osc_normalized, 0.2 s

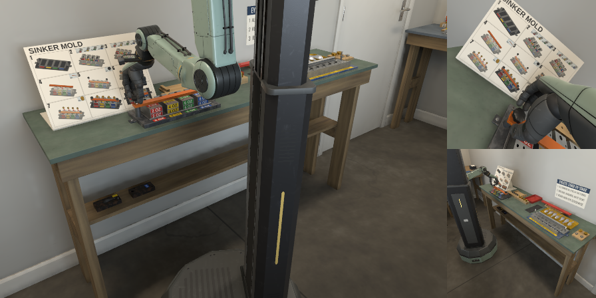R 313 -346 956, 1 -3 -100, 50 -87 3, 42, tips 19 25 149, 31 87 150, 8 86 150, -13 49 79. Base. Camera 126 900 1420, -9 -87 -49, -99 11 -1

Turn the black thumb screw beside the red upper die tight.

[0.044, -0.037, 0.005, 0.006, -0.004, 0.007, 0.27, 0.000, 0.000, 0.000, 0.000, 0.000, 0.000, 0.000, 0.000, 0.000, 0.000, 0.000, 0.007, 0.000, 0.000, 0.000]
